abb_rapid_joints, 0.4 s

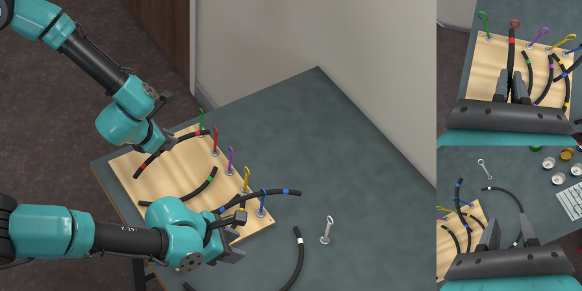R joints 11 34 89 144 -12 15, 758 -328 1011, 70 -2 -71, -3 -100 0, 38. L joints -20 47 91 99 -40 95, 699 41 945, 64 19 -74, 29 -96 0, 11. Camera 480 -1092 2328, 19 61 -77, 97 -26 3
T_ROB_R: MoveAbsJ [11.2,33.7,88.7,143.6,-11.6,15.0], vmax, fine, tool0;
T_ROB_R: g_MoveTo 37.9;
T_ROB_L: MoveAbsJ [-20.3,46.6,90.6,98.7,-39.6,95.2], vmax, fine, tool0;
T_ROB_L: g_MoveTo 10.8;

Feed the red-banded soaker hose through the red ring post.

T_ROB_L: MoveAbsJ [-19.9,46.7,89.6,99.5,-39.5,93.8], vmax, fine, tool0;
T_ROB_L: g_MoveTo 0.0;
